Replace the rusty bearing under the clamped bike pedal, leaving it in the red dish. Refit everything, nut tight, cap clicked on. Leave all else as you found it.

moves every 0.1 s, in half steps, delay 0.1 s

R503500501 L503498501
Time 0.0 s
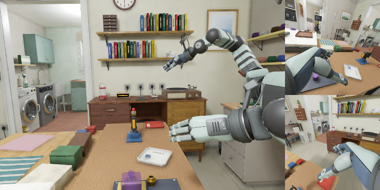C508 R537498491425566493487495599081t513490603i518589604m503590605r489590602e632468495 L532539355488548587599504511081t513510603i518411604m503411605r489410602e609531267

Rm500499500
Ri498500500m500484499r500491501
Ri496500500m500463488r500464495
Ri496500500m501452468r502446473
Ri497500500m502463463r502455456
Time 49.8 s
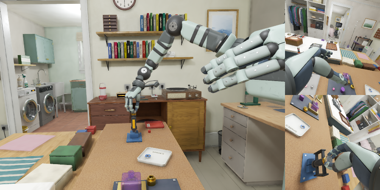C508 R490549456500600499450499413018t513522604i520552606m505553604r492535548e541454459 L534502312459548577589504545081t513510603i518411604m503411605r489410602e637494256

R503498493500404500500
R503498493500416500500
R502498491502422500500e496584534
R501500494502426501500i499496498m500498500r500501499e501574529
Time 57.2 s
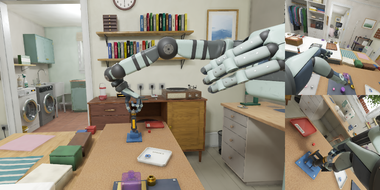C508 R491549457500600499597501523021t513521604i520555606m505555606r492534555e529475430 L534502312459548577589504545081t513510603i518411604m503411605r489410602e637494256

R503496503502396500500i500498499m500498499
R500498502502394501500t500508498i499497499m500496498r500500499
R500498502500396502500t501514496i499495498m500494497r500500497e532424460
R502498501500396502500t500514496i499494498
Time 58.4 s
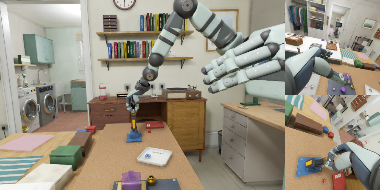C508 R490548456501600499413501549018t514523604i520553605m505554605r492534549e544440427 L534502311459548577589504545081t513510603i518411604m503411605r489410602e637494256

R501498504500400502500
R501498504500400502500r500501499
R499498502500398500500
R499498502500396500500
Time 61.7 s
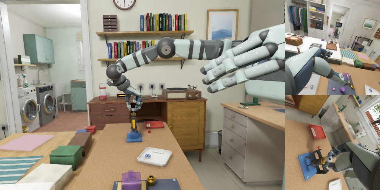C508 R491545457500600498589501546018t512523604i520554605m505554605r491536547e530475443 L534502312459548577589504545081t513510603i518411604m503411605r489410602e637495256

R502484501502526500500i499495499
R503494503502552500500t501508498i499496499m500497499
R503498503500576500500
R503498503498594500500
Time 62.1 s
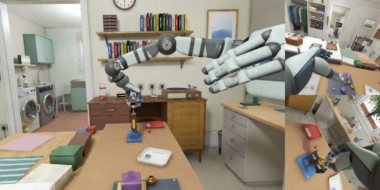C508 R491542456500600499598500520019t512523604i520554605m505554605r491536547e531472449 L534502311459548577589504545081t513510603i518411604m503411605r489410602e637494256

R503496503500602500500r500500501
R503494503500602500500
R502494501500600500500t501507498
R502494501500602500500
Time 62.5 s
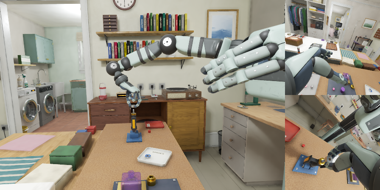C508 R491542457500600499584500446019t512523604i520554605m505554605r491536547e537469462 L534502312459548577589504545081t513510603i518411604m503411605r489410602e637494256

R502494501498602500500
R504494501498598500500
R504496501500582498500
R504496499500564500500
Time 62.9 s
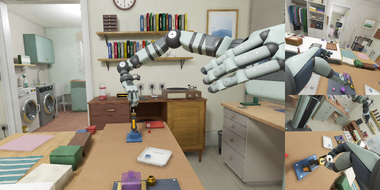C508 R491541457500600499519499402019t512522604i520554605m505554605r491536548e547460474 L534502312459548577589504545081t513510603i518411604m503411605r489410602e637494256

R507490494500544500500
R514488489498528500500
R524500480500526500500
R534514471500532500500t502508499
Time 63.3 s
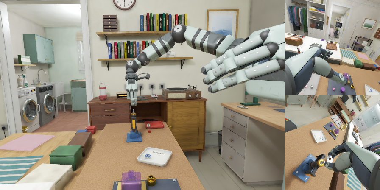C508 R493540455500600499493499400019t512522604i520554605m505554605r491536548e553454478 L534502312459548577589504545081t513510603i518411604m503411605r489410602e637494256

R538524468500534500500
R536530471500534500500
R530534472500536502500
R529536475500536502500
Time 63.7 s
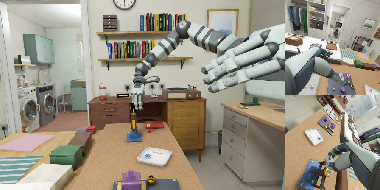C508 R500546448500600499467499405019t513522605i520554605m505554605r491536548e559451481 L534502312459548577589504545081t513510603i518411604m503411605r489410602e637494256

R529538477500536500500e511514520
R527540477500536500500e507520519
R526542478498536500500e498520511
R524544480498536500500e491524506
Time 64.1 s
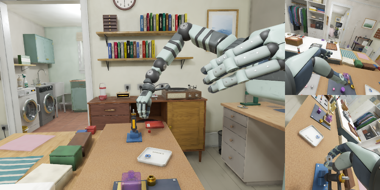C508 R506555443500600499443500418019t513522605i520554605m505554605r491536548e560454484 L534502312459548577589504545081t513510603i518411604m503411605r489410602e637494256

R520546481500536500500e487528505
R519546483500536500500
R517548486500536500500
R514550489500536502500
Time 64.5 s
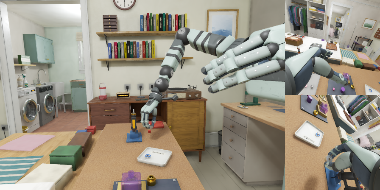C508 R510565439500600499422500437019t513523605i520554605m505554605r491536548e557461485 L534502312459548577589504545081t513510603i518411604m503411605r489410602e637494256

R511552493500536502500
R509550496500534500500
R505542497500524500500
R502534500500514500500
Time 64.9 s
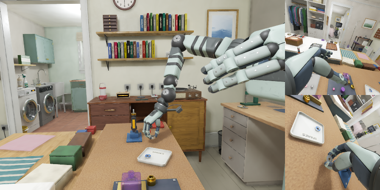C508 R512577437500600499409500459019t513523605i520554605m505554605r491536548e550470482 L534502312459548577589504545081t513510603i518411604m503411605r489410602e637494256

R502524500
R502516500
hold
hold
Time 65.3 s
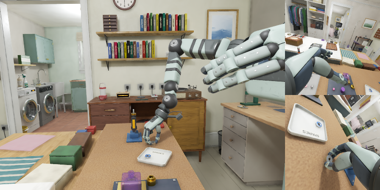C508 R512581436500600499407500463019t513522605i520554605m505553605r491536548e548472481 L534502312459548577589504545081t513510603i518411604m503411605r489410602e637494256

R502506501500500500500
hold
hold
Rt501506499i500497500m500498500
Rt500502500i500499500m500499500
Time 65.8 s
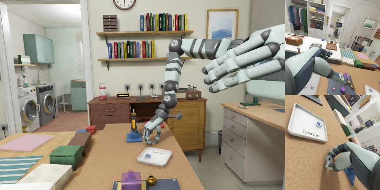C508 R512581436500600499407500463019t513522605i520554605m505553605r491536548e548472481 L534502311459548577589504545081t513510603i518411604m503411605r489410602e637494256

Rt500499500i500501500m500501500
R503504503
Rt500499500i500501500
Rt500498500i500501500m500501500
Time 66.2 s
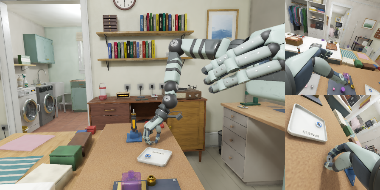C508 R512581436500600499407500463021t513521605i520555606m505555605r491536548e548472481 L534502311459548577589504545081t513510603i518411604m503411605r489410602e637494256

Rt500496500i500503500m500503500
Rt500492500i500508500m500509500r500499502
Rt500489500i499512499m500512499r500499504
Rt500488500i499511499m500511499r500499504
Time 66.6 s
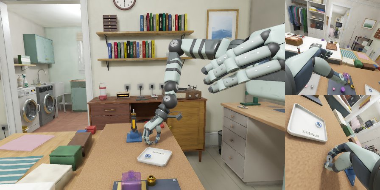C508 R512581436500600499407500463028t513519604i520559605m505560605r491535549e548472481 L534502311459548577589504545081t513510603i518411604m503411605r489410602e637494256

Rt500490500m500506500r501499505
R505504503t500492500i501500500m500500501r501499504
Ri501497501m500497501
Rt500499500i501499500m500499500r500500502
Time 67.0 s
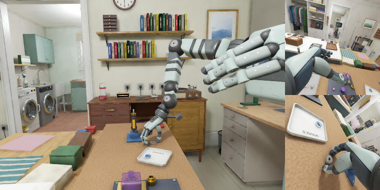C508 R512581436500600499407499463044t513511604i520567605m506568605r492534554e548472481 L534502311459548577589504545081t513510603i518411604m503411605r489410602e637494256

R505502503
R505492503t500508500i500499500m500498500r499500500
R503478503t500510500i499497501m500496500r500500497
R501452504500506500500i499497501
